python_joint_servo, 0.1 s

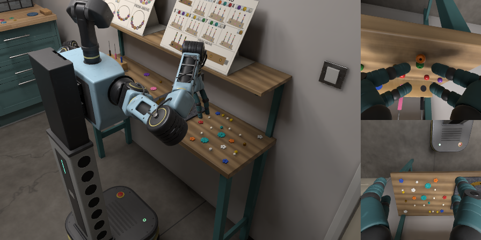R joints 65 110 -29 136 124 -108 -54, 250 -350 1072, 0 0 -100, 0 100 0, 112, tips 19 -66 131, 19 66 131, -19 66 131, -19 -66 131. L joints -32 51 51 84 -107 66 61, 361 675 822, 56 8 -82, -16 99 -1, 28, tips 19 22 109, 19 -22 109, -19 -22 109, -19 22 109. Torso joints 636. Base. Camera -440 -1041 1706, 55 60 -58, 74 -67 1
right.servo_j([1.141, 1.920, -0.510, 2.371, 2.170, -1.893, -0.939])
right.gripper.move(0.112)
right.move_thumb(0.019, -0.066, 0.131)
right.move_index(0.019, 0.066, 0.131)
right.move_middle(-0.019, 0.066, 0.131)
right.move_ring(-0.019, -0.066, 0.131)
left.servo_j([-0.561, 0.889, 0.893, 1.461, -1.871, 1.152, 1.071])
left.gripper.move(0.028)
left.move_thumb(0.019, 0.022, 0.109)
left.move_index(0.019, -0.022, 0.109)
left.move_middle(-0.019, -0.022, 0.109)
left.move_ring(-0.019, 0.022, 0.109)
torso.move(0.636)
base.move(0.000, 0.000, 0.000)

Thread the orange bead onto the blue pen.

left.servo_j([-0.551, 0.877, 0.859, 1.456, -1.900, 1.112, 1.109])
left.move_ring(-0.019, 0.021, 0.109)
